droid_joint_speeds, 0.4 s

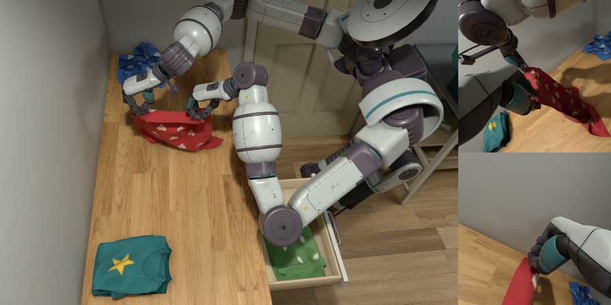R joints 125 28 -90 92 53 -77 72, 884 -13 1095, 14 -1 -99, 99 -7 14, 0, tips 21 42 152, 29 55 152, 7 56 152. L joints 90 30 -48 127 39 -105 54, 663 19 1095, 15 -3 -99, -97 20 -15, 0, tips 20 -55 152, 28 -72 155, 6 -70 152. Torso joints 424. Base. Camera 719 898 2019, -11 -60 -79, -99 11 5

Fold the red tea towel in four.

[0.12, -0.07, 0.07, -0.01, 0.04, -0.02, -0.09, 1.00, 0.000, 0.000, 0.000, 0.000, 0.000, 0.000, 0.000, 0.000, 0.000, 0.26, 0.17, 0.00, 0.05, 0.24, 0.07, 0.04, 1.00, 0.000, 0.000, 0.000, 0.000, 0.000, 0.000, 0.000, 0.000, 0.000, -0.004, 0.000, 0.000, 0.000]
